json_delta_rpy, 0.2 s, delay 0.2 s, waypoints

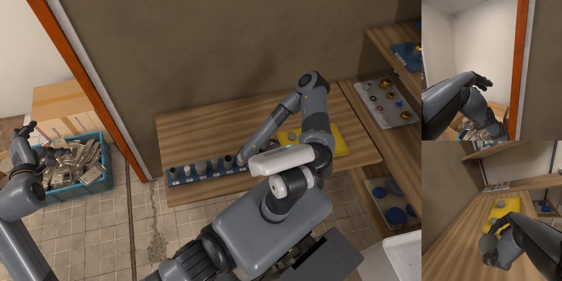R 345 -334 124, 71 -27 -65, -44 -89 -11, 25, tips 15 19 123, 26 76 125, 6 45 63, -14 43 56. L 567 372 571, 51 -53 -67, -86 -37 -36, 96, tips 17 13 122, 29 -106 123, 6 -107 125, -18 -107 121. Camera -19 228 1208, 42 -29 -86, -59 -80 -2

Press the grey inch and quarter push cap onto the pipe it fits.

{"right": {"position": {"x": 15.0, "y": 88.2, "z": 20.0}, "rotation": {"roll": 3.4, "pitch": 9.0, "yaw": 19.1}, "grip": 0.11, "thumb": {"thumb_x": 8.3, "thumb_y": 36.9, "thumb_z": -12.5}, "index": {"index_x": -3.0, "index_y": -39.3, "index_z": -15.9}, "middle": {"middle_x": 0.0, "middle_y": -0.5, "middle_z": 0.4}, "ring": {"ring_x": 0.1, "ring_y": -0.2, "ring_z": 0.2}}, "left": {"position": {"x": -0.7, "y": 0.6, "z": 0.0}, "rotation": {"roll": -0.1, "pitch": -0.2, "yaw": -0.8}}}
